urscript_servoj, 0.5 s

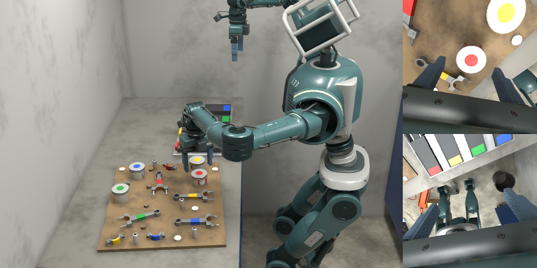R joints 151 41 -119 102 -45 97 -128, 369 -194 358, 0 0 -100, 0 -100 0, 110. L joints 99 54 -102 111 93 -84 5, 430 234 95, 0 0 -100, -77 -64 0, 80. Torso joints 390. Base. Camera 16 1644 1025, 24 -84 -48, -97 -25 -4
servoj([2.6364, 0.7186, -2.0720, 1.7874, -0.7857, 1.6946, -2.2265]) # right
rq_move(0) # right
servoj([1.7302, 0.9493, -1.7756, 1.9345, 1.6300, -1.4639, 0.0949]) # left
rq_move(70) # left
set_torso([0.390])
set_base([0.000, 0.000, 0.0000])

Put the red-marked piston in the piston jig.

servoj([2.6370, 0.7185, -2.0718, 1.7858, -0.7847, 1.6968, -2.2271]) # right
servoj([1.6771, 0.9386, -1.8042, 1.9337, 1.5759, -1.4071, 0.1118]) # left
set_torso([0.389])
